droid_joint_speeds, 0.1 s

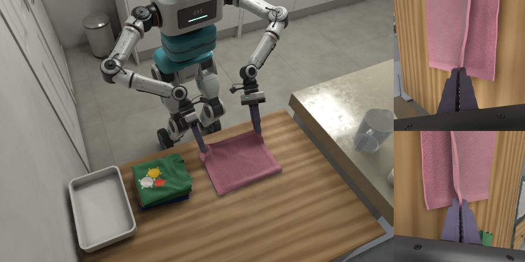R joints 74 51 -90 100 -144 53 -13, 642 -248 861, 72 3 -70, 69 -17 70, 3. L joints 91 16 -113 81 -136 46 3, 668 14 862, 69 -19 -69, -71 -6 -70, 3. Torso joints 336. Base. Camera 1325 -624 1952, -56 28 -78, 48 88 -2

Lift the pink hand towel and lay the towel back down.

[0.05, 0.01, -0.19, 0.06, -0.16, -0.06, 0.22, 1.00, -0.08, 0.06, -0.01, 0.14, -0.30, 0.06, 0.23, 1.00, -0.002, 0.000, 0.000, 0.00]
